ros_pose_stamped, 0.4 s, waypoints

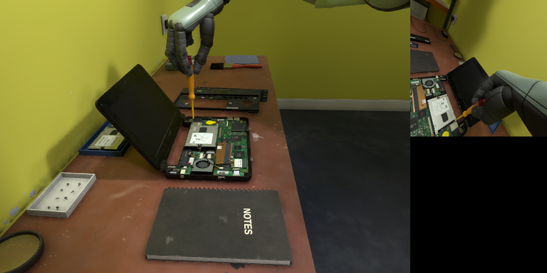R 376 505 169, -3 8 -100, -56 83 8, 4, tips 20 45 148, 31 66 150, 8 69 150, -14 52 67. Camera -289 379 359, 86 13 -49, 13 -99 -4
pose: {position: {x: 0.3763, y: 0.5050, z: 0.1693}, orientation: {x: 0.291, y: -0.956, z: -0.041, w: 0.001}}
gripper: {position: 0.0036}
thumb: {thumb_x: 0.0202, thumb_y: 0.0446, thumb_z: 0.1480}
index: {index_x: 0.0308, index_y: 0.0660, index_z: 0.1497}
middle: {middle_x: 0.0078, middle_y: 0.0686, middle_z: 0.1496}
ring: {ring_x: -0.0135, ring_y: 0.0518, ring_z: 0.0674}

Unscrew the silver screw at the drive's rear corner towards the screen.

pose: {position: {x: 0.3741, y: 0.5047, z: 0.1692}, orientation: {x: 0.053, y: -0.998, z: -0.041, w: -0.013}}
gripper: {position: 0.0000}
thumb: {thumb_x: 0.0221, thumb_y: 0.0611, thumb_z: 0.1421}
index: {index_x: 0.0284, index_y: 0.0564, index_z: 0.1455}
middle: {middle_x: 0.0077, middle_y: 0.0601, middle_z: 0.1457}
ring: {ring_x: -0.0135, ring_y: 0.0514, ring_z: 0.0677}
